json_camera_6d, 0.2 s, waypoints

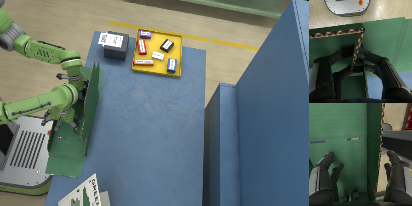R -401 90 1305, -30 46 84, -95 -25 -20, 126, tips 19 -72 147, 18 72 147, -18 72 147, -18 -55 151. L -340 -38 1413, -3 52 86, 22 -83 51, 0, tips 18 -8 132, 18 -22 134, -18 0 126, -18 16 132. Base. Camera 2064, 13 -50 -85
{"right": {"position": [-0.401, 0.090, 1.305], "rotation": [-0.114, 0.851, -0.512, -0.948, -0.248, -0.201], "gripper": 0.126, "thumb": [0.019, -0.072, 0.147], "index": [0.018, 0.072, 0.147], "middle": [-0.018, 0.072, 0.147], "ring": [-0.018, -0.055, 0.151]}, "left": {"position": [-0.340, -0.038, 1.413], "rotation": [-0.976, -0.202, 0.087, 0.217, -0.832, 0.511], "gripper": 0.000, "thumb": [0.018, -0.008, 0.132], "index": [0.018, -0.022, 0.134], "middle": [-0.018, 0.000, 0.126], "ring": [-0.018, 0.016, 0.132]}, "base": [0.000, 0.000, 0.000]}

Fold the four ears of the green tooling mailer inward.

{"right": {"position": [-0.401, 0.104, 1.293], "rotation": [-0.105, 0.849, -0.518, -0.947, -0.245, -0.209], "gripper": 0.126, "thumb": [0.019, -0.077, 0.146], "index": [0.018, 0.074, 0.147], "middle": [-0.018, 0.074, 0.147], "ring": [-0.018, -0.088, 0.141]}, "left": {"position": [-0.343, -0.032, 1.424], "rotation": [-0.976, -0.205, 0.071, 0.212, -0.835, 0.509], "gripper": 0.000, "thumb": [0.018, -0.025, 0.113], "index": [0.018, -0.001, 0.126], "middle": [-0.018, 0.008, 0.122], "ring": [-0.018, 0.006, 0.129]}, "base": [0.000, 0.000, 0.000]}
